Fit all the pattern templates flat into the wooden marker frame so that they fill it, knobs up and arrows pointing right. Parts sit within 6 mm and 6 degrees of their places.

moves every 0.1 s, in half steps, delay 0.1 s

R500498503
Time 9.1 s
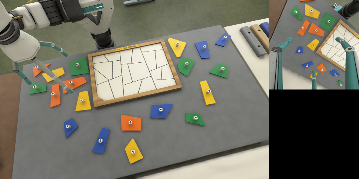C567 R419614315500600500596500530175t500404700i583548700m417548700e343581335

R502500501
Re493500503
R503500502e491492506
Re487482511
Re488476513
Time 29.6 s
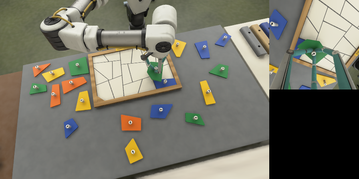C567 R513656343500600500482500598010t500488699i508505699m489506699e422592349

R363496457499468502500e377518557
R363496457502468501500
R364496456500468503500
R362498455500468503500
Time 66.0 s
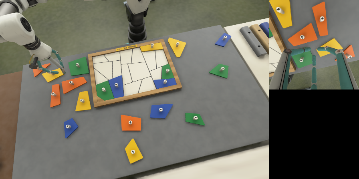C567 R388658348501600500421501561029t500479700i518511699m482510700e360604432

R357496540500564500500
R360498537500566500500
R368504535500562500500
R388514532500554503500
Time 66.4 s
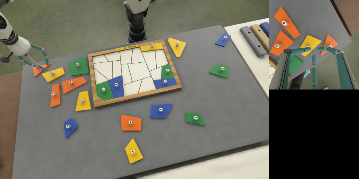C567 R364658355501600500450501586029t500479700i518511699m482510700e360599444

R414520527500540503500e501504518
R448520517500524503500
R474514508499512502500
hold
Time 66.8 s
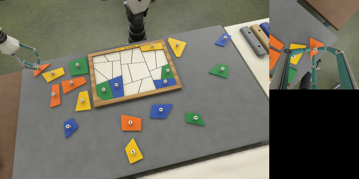C567 R352662358501600500466500594029t500479700i518511699m482510700e361600447

R500500503
hold
hold
R503514502
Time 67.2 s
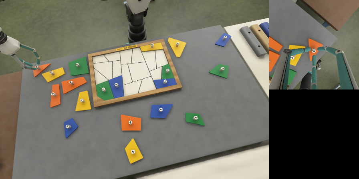C567 R352662358500600500467500594029t500479700i518511699m482510700e361600447

R505528504502500501500
R505536504
R505530504t500503500i498499500m503499500
R503520502t500505500i493496500m505497500
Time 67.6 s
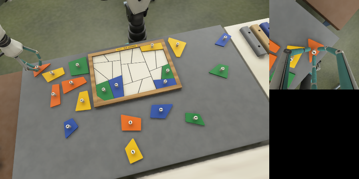C567 R352668358500600501467499594028t500480700i518511699m482510700e361600447

R503510502t500505500i491495500
Rt500505500i496497500m505497500
Rt500505500i497498500m505497500
R500492503t500504498i496497498m505497498
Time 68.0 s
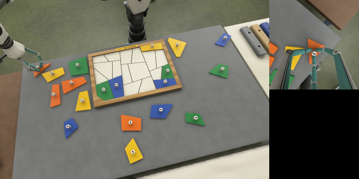C567 R352669358500600501467499594013t500487700i511506700m489507700e361600448

R500486503t500506498i491495497m508495497
R500474503t500504499i494497498m505497498
R502462501e499500492
R502454501t500504499e499502492
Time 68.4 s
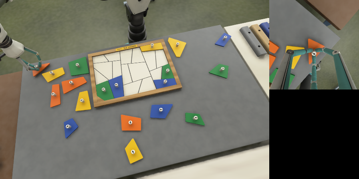C567 R352666358500600501467499594011t500488699i509506699m489506699e361600448

R502454501i495497498m506497498
R502466501i495496498
R503478502
R502488501i494496498
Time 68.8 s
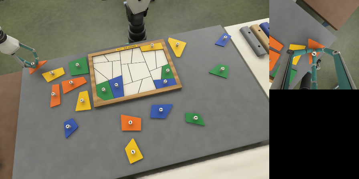C567 R352660358500600500467500594010t500488699i510505699m490506699e361599447

hold
hold
hold
R512490501500494500500t500505499m506496498
R527482500500488500500
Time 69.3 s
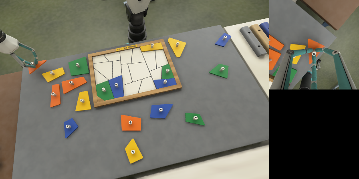C567 R352660358500600500467499594010t500488699i509505699m490506699e361599447

R559476493500472500500t500505498
R589476490500458500500i493496497m507496497
R618482484500444500500e498506469
R635490481500436500500i493495497e497510463
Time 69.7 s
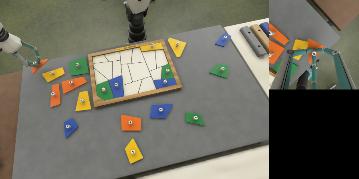C567 R362657356500600501451499587010t500488699i509505699m490506699e360598444

R643494480498430499500e499512447
R646498480501428498500e498510442
R647498481501428498500e501510427
R646498480501430498500e503510421
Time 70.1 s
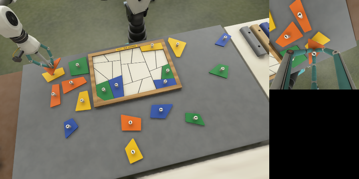C567 R386656353499600500420499561010t500488699i509505699m490506699e360600435

R646496480500430497500e508510414
R645496481500430497500e514512402
R646496482501428498500
R645496481500428500500
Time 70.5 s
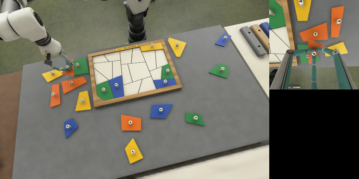C567 R411656349500600500403500523010t500488699i509505699m490506699e362602418

R642498482500430500500
R636500483498434499500
R614506486500446497500
R586514491500458497500
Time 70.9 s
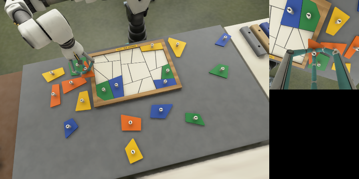C567 R435656345499600500402499482010t500488699i509505699m490505699e369604397

R551524495500476497500
R526530499
R509528501500496500500
R502518504
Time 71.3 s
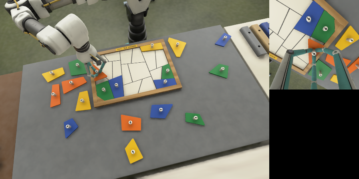C567 R444661343500600500405500468010t500488699i509505699m490505699e372605393

R500508503
R500502503498500499500
hold
hold
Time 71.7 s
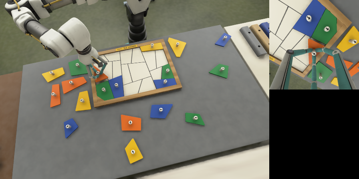C567 R444663343500600500406500467010t500488699i509505699m490505699e371605393

hold
R502502501497500500500
R501508498496500502500
R501512498m506496498
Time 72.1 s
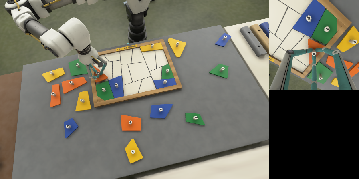C567 R444664343500600499406500467010t500488699i509505699m490505699e371605393

R502514501
R502512504
R500510503
R500504497
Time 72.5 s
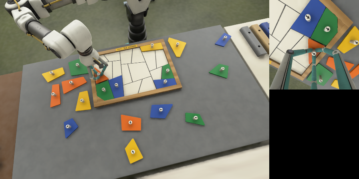C567 R443666343499600498406499467010t500488699i509505699m490505699e371605394

R497502493
hold
R498498496t500504499i495496498m504497498
R500498500t500501500i498499500m502499500
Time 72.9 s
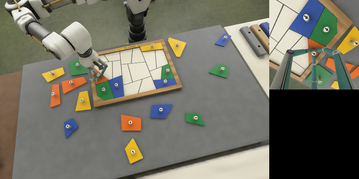C567 R443667342499600498406499467010t500488699i509505699m490505699e371605393

R500500500t500499500i501500500m499500500
Rt500499500i501501500m499501500
Rt500498500i502501500m498501500
Rt500497500i502501500m497502500
Rt500493500i506503500m494504500
Rt500491500i508505500m492505500
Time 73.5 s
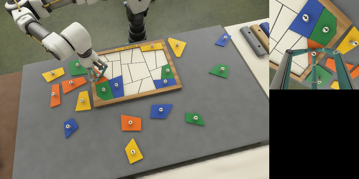C567 R443667341500600498406499467017t500484699i512507699m487507699e371605393

Rt500491501i508505501m492505501
R502494504t500494501i506504500m494504501
R502478504t500499501i502501500m498502501
R502460501t500503499i494497498m505498499
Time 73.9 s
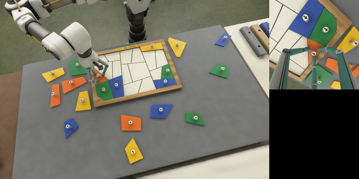C567 R443666342499600498406499467035t500476700i520512699m479512699e371605393

R497444493498504499500t500507498i490494498m509495498
R491444481500512500500t500506498i491495498m508495498
R478460452500530500500t500500501i501501501m500500501
R466478421500548500500t500497502i506504502m495503502
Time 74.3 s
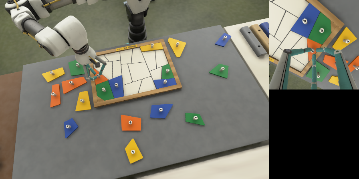C567 R441658338500600498404499473018t500482698i511507697m487507698e372605391

R451492390500566500500
R441496373500578500500
R437498365500582500500
R437498363500584500500
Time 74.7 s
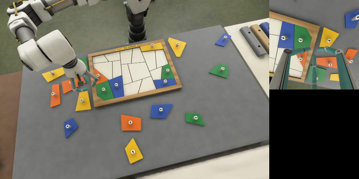C567 R432657318500600499401500515028t500479700i517510699m482510700e376606384

R437498363497584500500e545502438
R436498360497586500500
R436498360499584502500
R439500367499580502500
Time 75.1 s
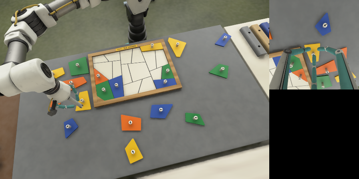C567 R421657294500600500420500561028t500479700i517510699m482510700e385607373

R448510388499570502500
R459518411498556503500
R473520446498536503500
R487516471496520502500
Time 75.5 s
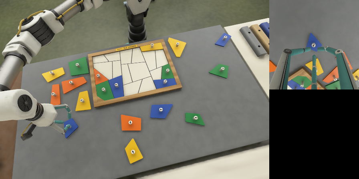C567 R413660277501600502447499585028t500479700i517510699m482510700e396606363

hold
hold
hold
R503514502
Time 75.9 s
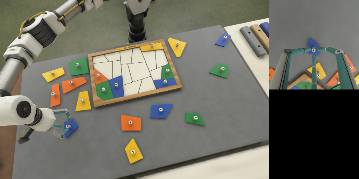C567 R412662275500600500450500586028t500479700i517510699m482510700e397606362

R504530501
R503540502499500502500
R503534502t500503500i498498500m503498500
R500522503t500506500i496497500m504497500
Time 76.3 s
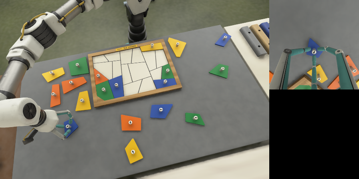C567 R413668275499600500450500586028t500480700i517510699m483510700e396608363

R500510503m505497500
Rt500506500i496498500m505497500
Rt500505500i496498500m505497500
R502492504t500501500i499500500m501499500
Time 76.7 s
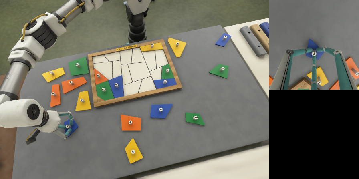C567 R413669275499600500450500586014t500487700i512507699m489507700e396609363

R502486504t500505498i494496498m507496497
R502472504i495497498m505497497
R502460504m505497498
R502454504
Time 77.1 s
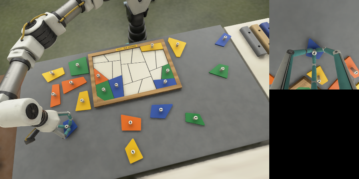C567 R413666275499600499450500586011t500489699i511506699m490506699e396608363

R502454504
R502466504i495497498
R502476504
hold
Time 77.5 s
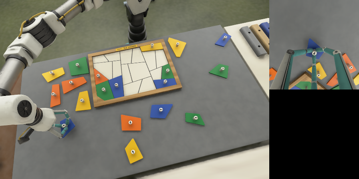C567 R413660275499600499450500586011t500489699i511506699m490506699e397606362

hold
Rt500504499i494497498m506496498
hold
Rt500505499
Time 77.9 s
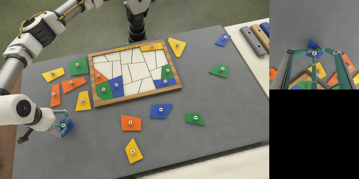C567 R413660275499600500450500586010t500489699i511506699m490506699e397606362

hold
hold
R502494504
Rt500505498i493496498
Rm507496498
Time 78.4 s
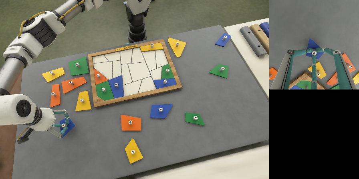C567 R413660275499600500450500586010t500489699i510506699m490506699e397606362

hold
hold
R510490510500492500500
R523482519500484500500
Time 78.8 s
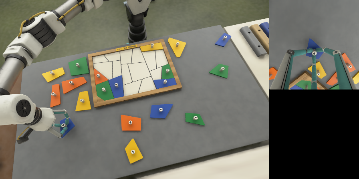C567 R413660275499600500450500586010t500489699i510506699m490506699e397606362

R553476539500462500500
R583476560500442500500
R610482577500422500500
R627488587500410500500
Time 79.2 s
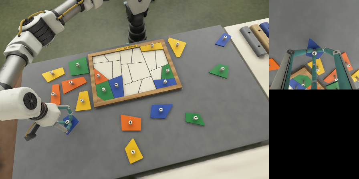C567 R422657281499600499431500572010t500489699i510506699m490506699e394606365

R633494592503406500500
R637498594503402500500
R637498594503402500500
R638498595501402498500
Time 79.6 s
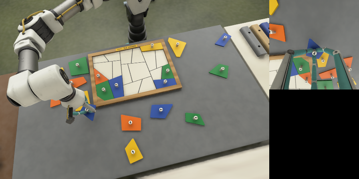C567 R444656296499600499403499525010t500489699i510506699m490506699e393608365

R637496594501402498500e528502478
R637496594503404500500e538502471
R637498594503402500500e547502465
R636500596503404500500e555506461
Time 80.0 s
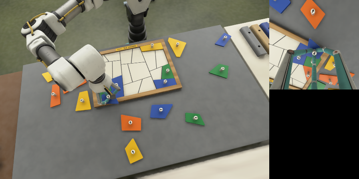C567 R468656312499600498405499468010t500489699i510507699m490506699e399608361

R635500593503402500500
R634496595503404500500e571496457
R635496593503404500500e582486455
R635496593501404498500i493495497m507496497e588482457
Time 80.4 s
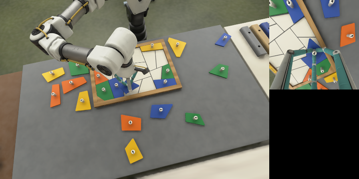C567 R491656327499600499439499421010t500489699i510507699m491506699e412607353

R633498592501404498500e594476459
R626500589501410498500e597478464
R605506574500424500500e584486472
R579514558502444501500e564502480
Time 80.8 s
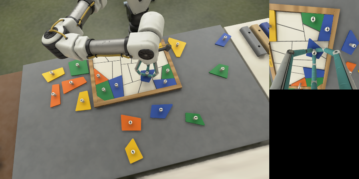C567 R513656342500600500489500401010t500489699i510506699m491506699e429603346

R547526534501466498500e537512490
R521532518501484498500
R505528506501494498500
R500518503
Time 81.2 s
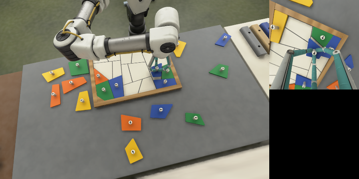C567 R521661348500600500510500401010t500489699i510506699m491506699e434605344

R500508503
hold
hold
hold
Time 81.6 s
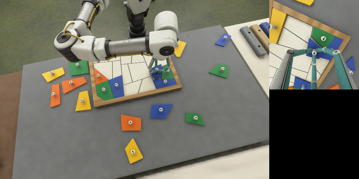C567 R521663348500600500510500401010t500489699i510506699m491506699e434606344

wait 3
R500498500
hold
hold
R500498503
hold
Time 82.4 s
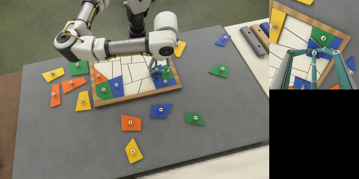C567 R521663348500600500510500401010t500489699i510506699m491506699e434606344

hold
R503502502497504498500
R504504501497508498500
R504506501
R502504501498504499500i492495497m506495498
R500506503
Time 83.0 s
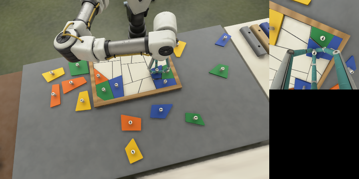C567 R522664347501600499507499400010t500489699i510506699m491505699e434606345

R500508503
R500510503
R503510502
R504506501
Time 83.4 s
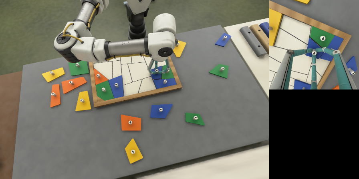C567 R522666347501600499507499400010t500489699i510506699m490505699e433607345

R506502499
R507500497
Rt500504499i494496498m505497498
R504500501t500501499i498499499m502499499
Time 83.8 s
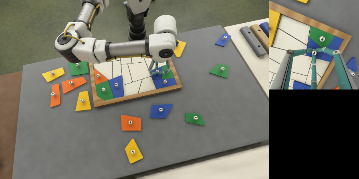C567 R522667347501600499507499400010t500489699i510506699m490505699e434607344

Rt500499500i501500500m499500500
Rt500499500i501501500m499501500
Rt500498500i502501500m498501500
Rt500498500i502502500m498501500
Rt500494500i505503500m495503500
Rt500494500i505503500m494504500
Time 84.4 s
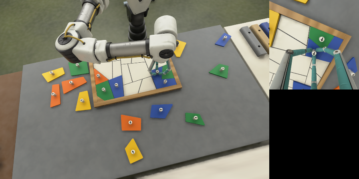C567 R523667346501600499507499400016t500485699i513508699m488507699e434608344

Rt500495500
Ri502501500
R500492503
R500474503
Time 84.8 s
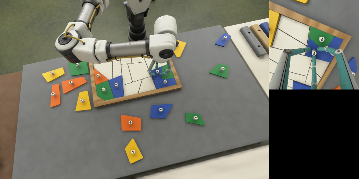C567 R523667347501600499507499400028t500480699i517510699m482510700e434608344

R502458504500502500500i501500500
R503446507500506500500
R504450515500516500500
R506466529500534500500
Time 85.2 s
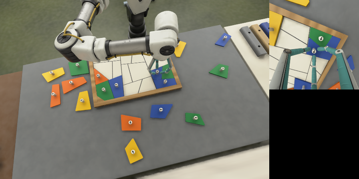C567 R523660347502600499505499400029t500480699i518510699m482510700e435604344

R509484546500552500500
R512494558500570500500
R512498565500580500500
R512498568502584501500
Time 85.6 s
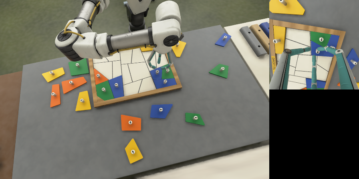C567 R524658354501600498474499403029t500480699i518510699m482510700e438603344

R512498568502586501500e520488497
R514498569502586501500
R513498567502584501500
R513500564502578501500
